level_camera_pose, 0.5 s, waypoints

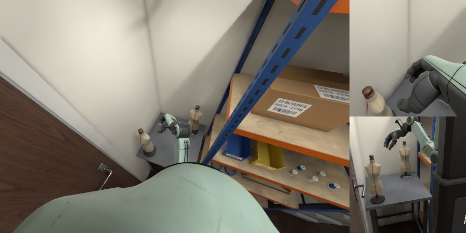R -96 662 426, -57 82 7, 11 0 99, 60, tips 19 16 149, 31 96 150, 8 95 150, -13 49 80. Base. Head 21 52. Camera 1085, 0 79 61, 100 0 0
R476666357443582507511500599060t500500500i500500500m500500500r500500500 B500500500 E500500

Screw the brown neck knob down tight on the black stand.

done
